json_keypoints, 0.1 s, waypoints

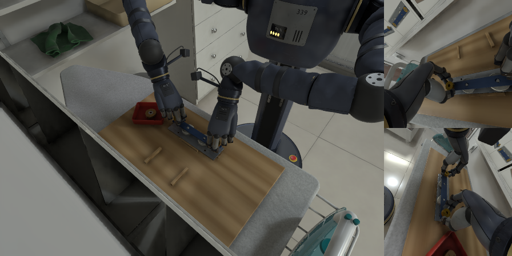R 444 -220 935, -1 -1 -100, 53 85 -1, 18, tips 15 31 124, 24 65 125, 6 64 125, -10 40 60, -21 40 55. L 472 -57 935, 0 1 -100, -98 -21 0, 18, tips 16 -30 124, 24 -62 125, 6 -63 125, -10 -40 61, -21 -40 55. Base. Camera 859 129 1536, -52 -36 -78, -52 85 -5
{"right": {"points": [445.0, -219.3, 1054.9, 434.4, -236.2, 935.1, 454.3, -203.9, 934.8], "thumb": [15.4, 31.3, 123.5], "index": [23.9, 64.7, 124.9], "middle": [6.3, 63.9, 125.0], "ring": [-9.7, 40.3, 59.5], "little": [-21.3, 40.0, 54.6]}, "left": {"points": [472.1, -58.1, 1055.4, 453.6, -61.3, 935.3, 491.0, -53.4, 935.4], "thumb": [16.4, -29.6, 124.0], "index": [24.0, -62.4, 125.3], "middle": [6.3, -63.1, 124.8], "ring": [-9.6, -40.2, 60.6], "little": [-21.2, -39.9, 55.2]}, "base": [0.0, 0.0, 0.000]}

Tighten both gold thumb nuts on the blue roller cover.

{"right": {"points": [445.3, -219.8, 1054.9, 434.2, -225.4, 935.0, 454.5, -214.6, 934.8], "thumb": [16.1, 40.4, 120.9], "index": [22.9, 60.6, 123.9], "middle": [6.3, 58.9, 123.0], "ring": [-9.7, 41.3, 56.5], "little": [-21.4, 41.3, 51.9]}, "left": {"points": [472.0, -55.2, 1055.5, 460.9, -51.9, 935.5, 482.9, -59.2, 935.5], "thumb": [15.4, -42.2, 120.2], "index": [22.9, -56.0, 123.5], "middle": [6.0, -56.6, 122.1], "ring": [-9.5, -41.2, 56.8], "little": [-21.2, -40.9, 52.5]}, "base": [-0.4, 0.0, 0.000]}
